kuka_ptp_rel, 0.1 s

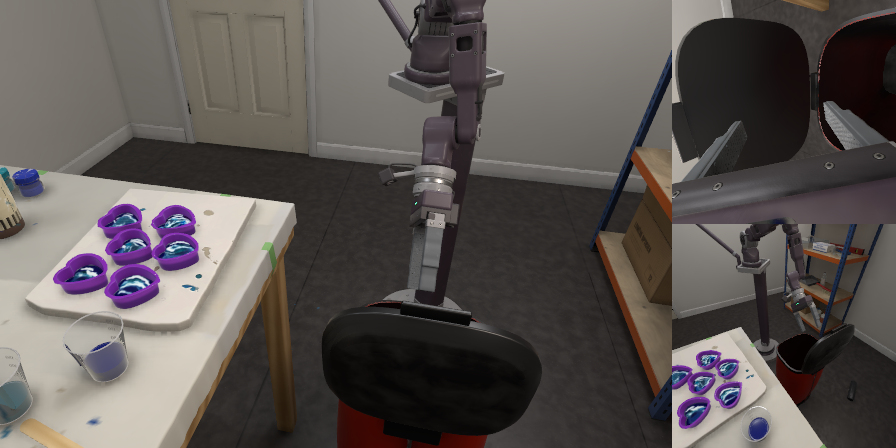R joints -51 64 7 100 23 -29 63, 482 425 823, 48 49 -73, -40 -62 -67, 98. Camera 888 811 1331, -43 -69 -58, -85 53 0

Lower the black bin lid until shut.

PTP_REL {A1 0.09, A2 -1.24, A3 0.09, A4 -1.78, A5 0.99, A6 0.48, A7 0.52}
